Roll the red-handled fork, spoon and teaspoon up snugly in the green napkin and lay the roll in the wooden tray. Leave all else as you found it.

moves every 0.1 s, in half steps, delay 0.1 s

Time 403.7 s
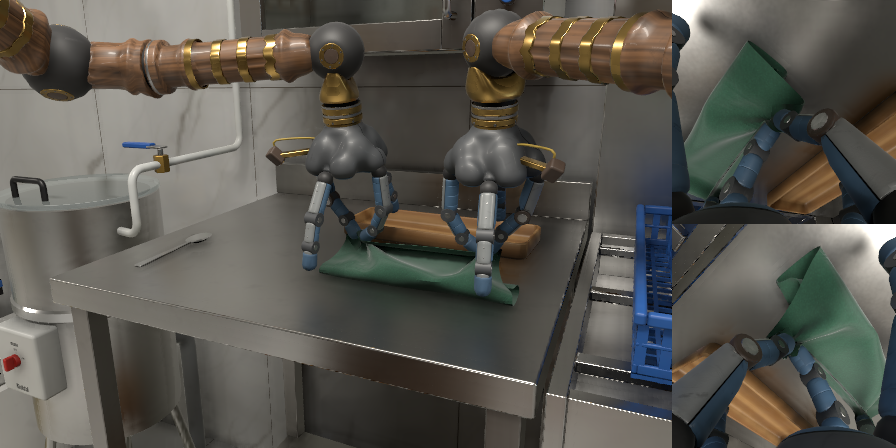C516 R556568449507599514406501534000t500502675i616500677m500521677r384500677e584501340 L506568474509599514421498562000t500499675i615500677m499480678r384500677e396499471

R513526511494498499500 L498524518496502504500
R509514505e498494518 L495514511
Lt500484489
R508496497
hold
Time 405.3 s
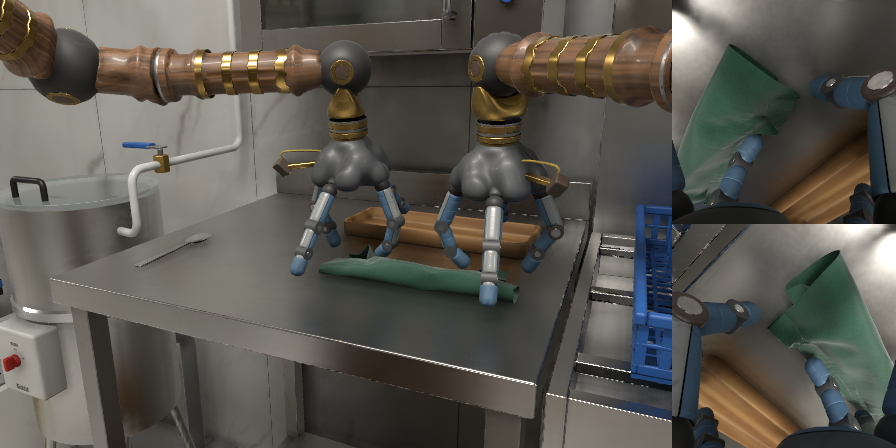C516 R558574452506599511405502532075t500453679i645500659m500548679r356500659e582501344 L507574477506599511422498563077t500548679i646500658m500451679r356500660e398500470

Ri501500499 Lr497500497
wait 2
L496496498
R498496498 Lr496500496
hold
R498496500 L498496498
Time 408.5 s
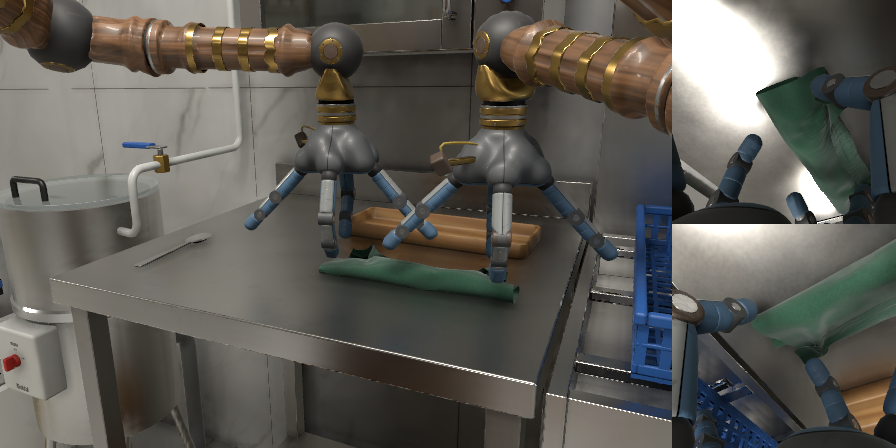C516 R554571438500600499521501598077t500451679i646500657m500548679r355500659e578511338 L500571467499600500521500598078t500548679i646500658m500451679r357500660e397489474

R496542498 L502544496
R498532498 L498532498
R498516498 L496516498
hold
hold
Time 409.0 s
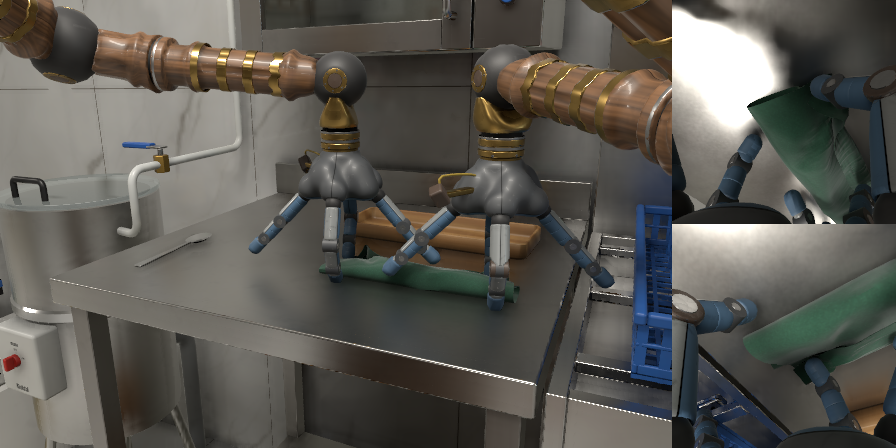C516 R554578438500600500521500598076t500451679i646500657m500548678r355500659e576514337 L501578467500600500521500598077t500548678i646500658m500451679r357500660e398492473

hold
Rt500502500m500499500 Lt500498500m500502500r497500498
Rt500504500m500496500 Lt500496500m500504500
Rm500497501
Rt500504500m500497501 Lt500496500m500504500
Rt500504500m500497501 Lt500497501m500504501
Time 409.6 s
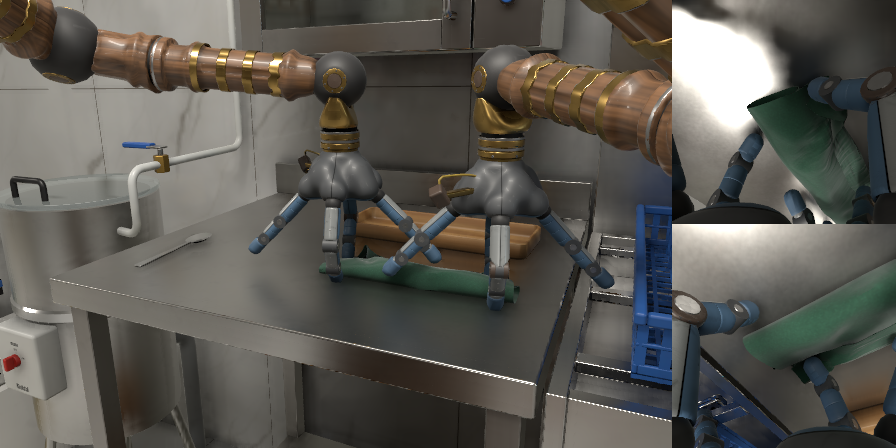C516 R554578438500600500521500598070t500454679i646500657m500545678r355500659e576514336 L501578467500600500521500598071t500545678i646500658m500454678r355500658e398492473

Rt500504500m500497501 Lt500497501m500504501
Rt500504501m500497501 Lt500496500m500504500
Rt500504501m500497501 L498504500t500495500m500505500
Rt500505500m500496501 Lt500496500m500505500
Rt500506499m500496500 Lt500496500m500505500
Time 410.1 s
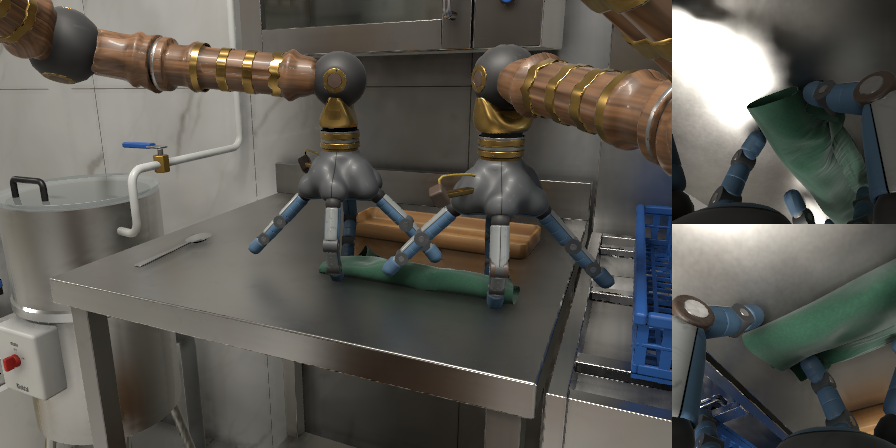C516 R554578438500600500521500598060t500460679i646500657m500540678r355500659e576514337 L501578467500600500521500598060t500538678i646500658m500458679r354500657e398492473

Rt500506500m500496501 Lt500496501m500505500
Rt500505500m500496501 Lm500505500
Rt500505500m500497501 Lt500497500m500505500
Rt500505500m500496501 Lt500496500m500505500
Rt500505500m500496501 Lt500496500m500505500
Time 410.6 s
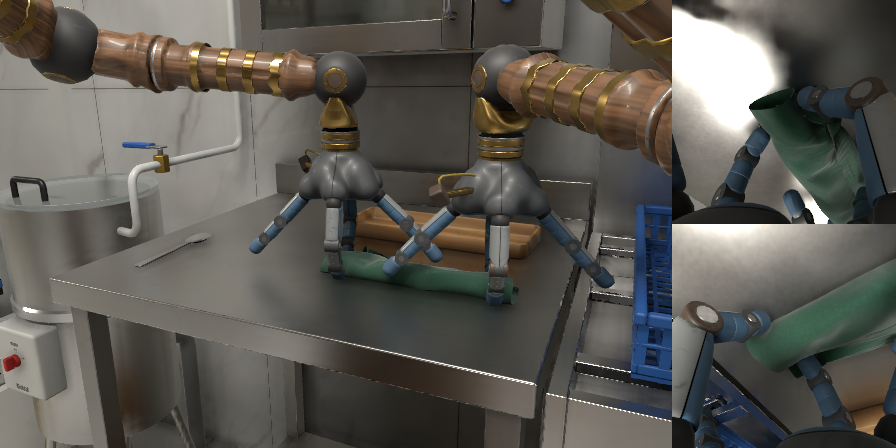C516 R554578438500600500521500598043t500469679i646500657m500532678r355500659e576514337 L501578467500600500521500598046t500531678i646500658m500465679r354500657e398492473

Rt500505500m500496501 Lt500497501
Rt500505500m500496501 Lt500497501m500504500
Rt500505500m500496501 Lt500497501m500504501
Rt500505500m500496501 Lt500496500m500504500
Rt500505500m500496501 Lt500496500m500505500
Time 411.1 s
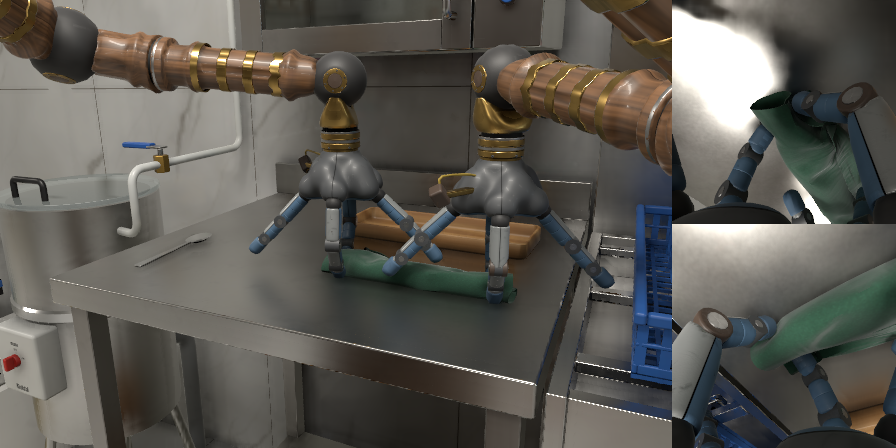C516 R554578438500600500521500598027t500477679i646500657m500524678r355500659e576514337 L501578467500600500521500598033t500524678i646500658m500471679r354500657e398492473

Rt500505500m500496501 Lt500496501m500505500
Rt500505500m500496501 Lt500497501m500504500
Rt500505500m500496501 Lt500497501m500505500
Rt500505500m500496501 Lt500496500m500505500
Rt500505500m500496501 Lt500496500m500505500
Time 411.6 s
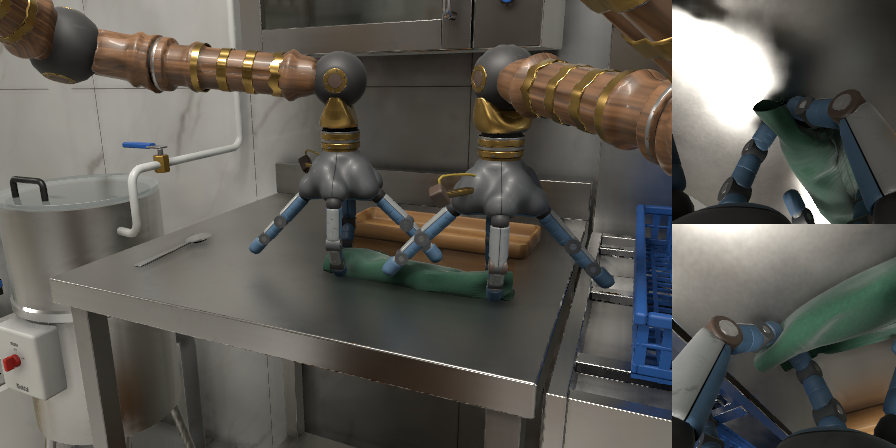C516 R554578438500600500521500598011t500485679i646500657m500515678r355500659e576514337 L501578467500600500521500598019t500517678i646500658m500478679r354500657e398492473

Rt500505500m500496501 Lt500496501m500505500
Rt500505500m500496501 Lt500497501m500504500
Rt500505500 Lt500497501m500504500
Rt500507499m500501500 Lt500496500m500505500
Rt500511494i497500502m500487493r500500499 Lt500496500m500505500
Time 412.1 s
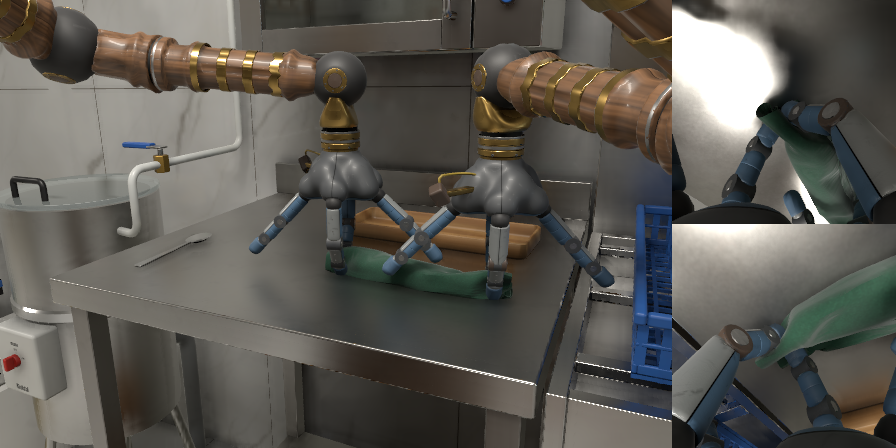C516 R554578438500600500521500598001t500490680i646500657m500510680r355500659e576514337 L501578467500600500521500598005t500509678i646500658m500484679r354500657e398492473

Rt500519488i493500506m500474484r504500503 Lt500496500m500505500
Rt500525482i492500506m500464474r507500506 Lt500497501
Rt500525483i492500506m500465475r507500505 Lt500491495i498500501m500514492r503500502
Ri492500506r505500504 Lt500482488i495500504m500527483r507500506
Ri492500505r505500503 Lt500475483i492500506m500536474r508500506
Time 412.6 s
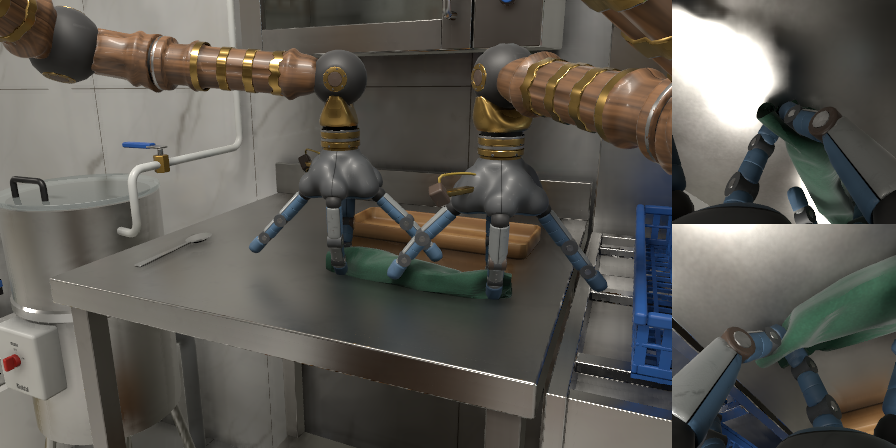C516 R554578438500600500521500598000t500491680i638500664m500510680r364500666e576514337 L501578467500600500521500598001t500507680i645500658m500486681r355500658e398492473

Ri492500505r507500504 Li492500506r508500506
Ri492500505 Li492500506r508500506
Ri492500505r507500504 Li492500506r508500505
Ri491500505r508500504 Li492500505m500536475r508500505
Ri491500504 Li492500505r508500505
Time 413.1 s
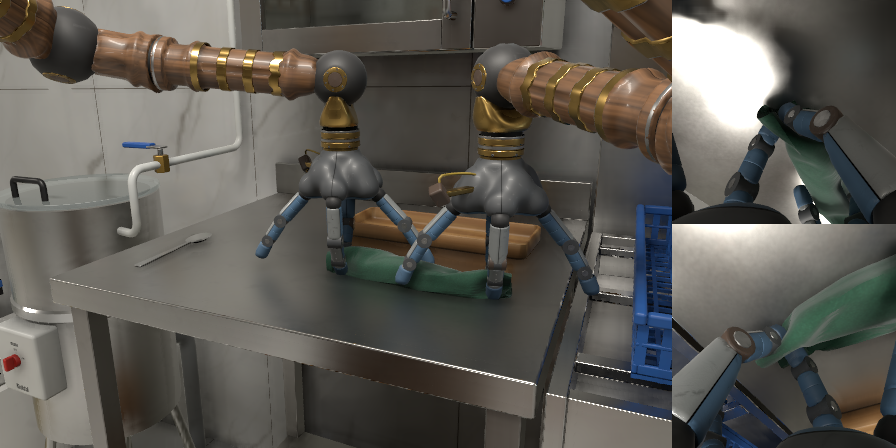C516 R554578438500600500521500598000t500491680i626500672m500510680r374500672e576514337 L501578467500600500521500598000t500506679i634500667m500486680r367500667e398492473

Ri493500504r506500503 Li492500505r508500505
Rr505500502 Li492500505r508500504
R498502498 L496504500i491500504r508500504
R500492502r503500501 L498492504i493500503r507500504
R503476508i499500500 L501478508i495500502r505500503
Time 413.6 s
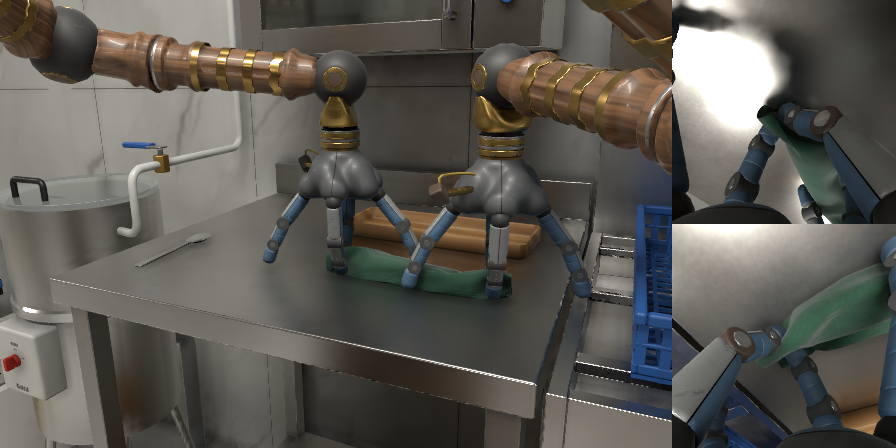C516 R554578438500600500520500598000t500491680i617500677m500510680r384500677e577514337 L501578467500600500521501598000t500506679i619500675m500486680r381500675e398492473

R506460513e510474521 L506462513
R508450519i499500500 L508454517i498500501
R511448527 L509452523
R514452533502498500500 L512454531502498498500
R515464547506498497500 L513462543504498498500
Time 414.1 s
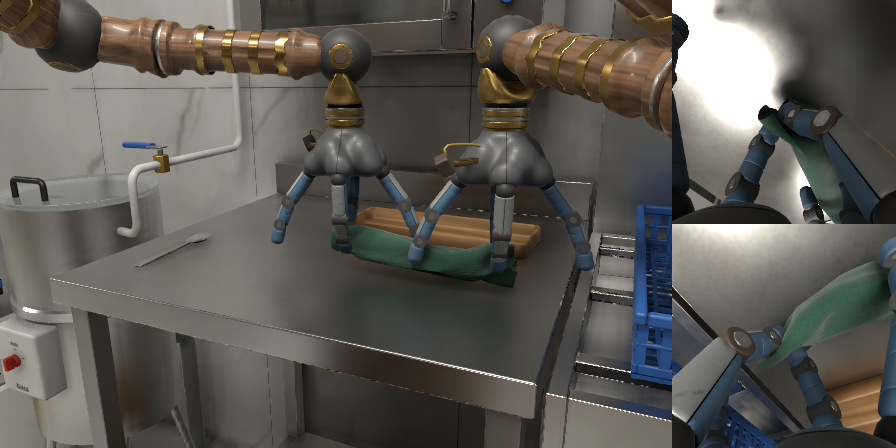C516 R556568443500600499520501598000t500491680i616500677m500510680r385500677e579508342 L503568471499600500521500598000t500506680i616500677m500487680r384500677e399487475

R515474559508498495500 L512472553506498497500e513476505
R514484569509498495500 L511482565509496495500e511478505
R514494573511496495500 L510492571511496493500e508486503
R516496575513496492500 L510498573513496492500
R516496575513496492500e487480550 L510498573513496492500
